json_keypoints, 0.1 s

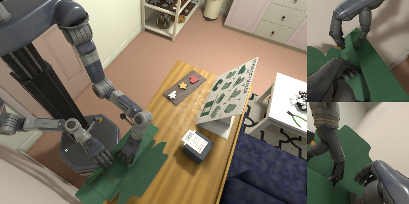R 450 -63 69, 66 -4 -75, 75 -5 66, 27, tips 15 27 124, 21 70 125, 4 70 125, -12 70 122, -27 72 110. L 486 34 17, 2 0 -100, -8 100 0, 67, tips 16 -7 124, 20 -89 125, 4 -89 125, -12 -89 122, -28 -90 109. Base. Camera 727 -129 933, -30 45 -84, 80 61 3
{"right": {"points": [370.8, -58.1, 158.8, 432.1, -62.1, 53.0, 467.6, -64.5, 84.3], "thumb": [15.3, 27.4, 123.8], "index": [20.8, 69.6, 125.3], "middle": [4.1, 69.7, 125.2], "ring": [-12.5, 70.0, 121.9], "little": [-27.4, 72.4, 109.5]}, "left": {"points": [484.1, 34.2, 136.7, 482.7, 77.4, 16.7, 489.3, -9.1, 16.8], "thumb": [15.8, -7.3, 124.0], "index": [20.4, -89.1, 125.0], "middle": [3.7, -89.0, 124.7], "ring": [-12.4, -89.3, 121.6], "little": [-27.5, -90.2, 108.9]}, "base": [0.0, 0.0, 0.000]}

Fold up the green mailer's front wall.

{"right": {"points": [375.2, -58.3, 155.7, 442.2, -62.8, 54.9, 466.4, -64.5, 76.3], "thumb": [16.7, 32.4, 122.9], "index": [20.8, 69.7, 125.3], "middle": [4.1, 70.4, 125.2], "ring": [-12.4, 70.1, 121.9], "little": [-28.0, 72.5, 109.4]}, "left": {"points": [482.1, 36.4, 123.6, 479.3, 81.4, 4.0, 485.5, -6.3, 3.2], "thumb": [14.8, -5.3, 124.0], "index": [21.4, -88.0, 125.3], "middle": [3.8, -88.3, 124.9], "ring": [-12.4, -89.4, 121.6], "little": [-27.9, -91.8, 108.8]}, "base": [0.0, 0.1, 0.000]}
